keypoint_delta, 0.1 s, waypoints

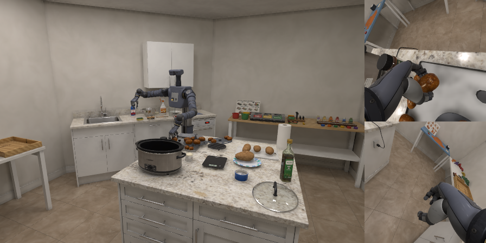R -586 427 2632, 0 100 1, -50 0 -87, 22, tips 15 21 124, 15 73 126, 7 43 74, -10 40 66, -21 39 59. L -77 640 2018, 22 97 9, 90 -24 36, 43, tips 15 -17 124, 24 -76 125, 6 -75 125, -10 -41 58, -21 -40 53. Base. Camera 715, 0 22 97, 100 0 0

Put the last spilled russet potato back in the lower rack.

R500500500502499504498499496t500500500i500500500m500500500r500500500l500500499 L499497500487505494513497504t501482497i499510498m500509498r499497497l500498498 B500500500
